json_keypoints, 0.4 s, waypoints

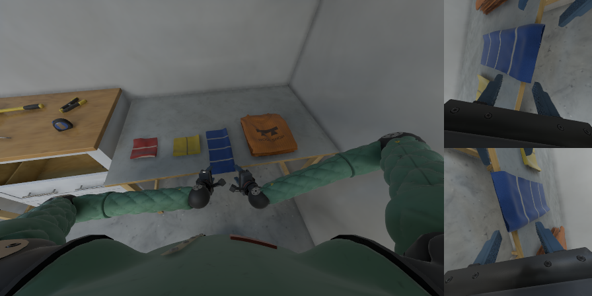R 502 -76 848, 79 36 -49, 51 5 86, 64. L 491 55 860, 78 -17 -60, -62 -11 -78, 56. Base. Head 0 53. Camera 135 0 1555, 60 0 -80, 0 -100 0
{"right": {"points": [406.7, -119.0, 906.7, 480.5, -78.1, 811.6, 523.3, -73.7, 883.9]}, "left": {"points": [397.5, 75.1, 931.9, 467.6, 51.0, 830.2, 515.0, 59.1, 889.5]}, "base": [0.0, 0.0, 0.000], "head": [0.000, 0.919]}

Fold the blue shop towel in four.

{"right": {"points": [403.0, -119.4, 866.8, 477.4, -77.1, 771.6, 519.9, -70.1, 849.6]}, "left": {"points": [378.4, 46.3, 875.5, 463.6, 30.9, 784.0, 501.4, 37.1, 850.0]}, "head": [-0.001, 0.919]}
